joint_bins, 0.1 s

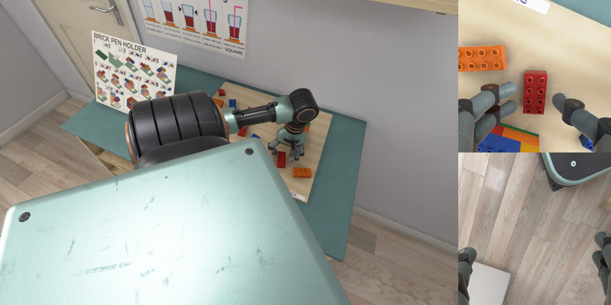R joints -27 19 100 17 -72 -67, 249 -332 654, 0 0 -100, 34 94 0, 126, tips 0 -75 146, 12 74 147, -12 74 147. L joints -3 43 110 44 -101 -14, 398 403 867, 0 0 -100, -89 46 0, 38, tips 0 28 145, 12 -27 147, -12 -27 147. Torso joints 747. Base. Head 71 55. Camera 75 68 1498, 19 53 -82, 94 -33 0

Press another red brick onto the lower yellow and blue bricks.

128 128 128 128 128 128 255 128 128 128 128 128 128 128 128 128 127 125 125 124 130 125 77 128 128 128 128 128 128 128 128 128 128 128 128 128 128 128
